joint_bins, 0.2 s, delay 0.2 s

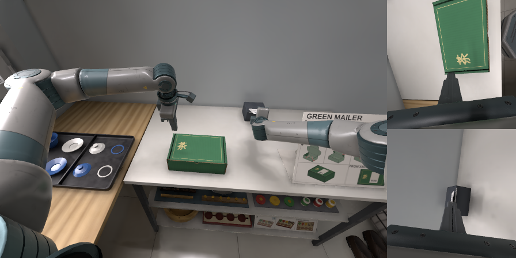R joints 87 10 -123 70 11 -52 21, 924 -54 113, 94 1 -33, -33 -8 -94, 0. L joints 91 52 -91 113 -102 86 -14, 613 298 162, 22 6 -97, -94 -26 -23, 0. Torso joints 656. Base. Head 20 41. Camera 135 31 629, 70 26 -66, 35 -94 0

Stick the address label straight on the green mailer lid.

133 126 131 153 132 103 129 0 128 128 128 128 127 128 128 0 129 128 128 128 128 128
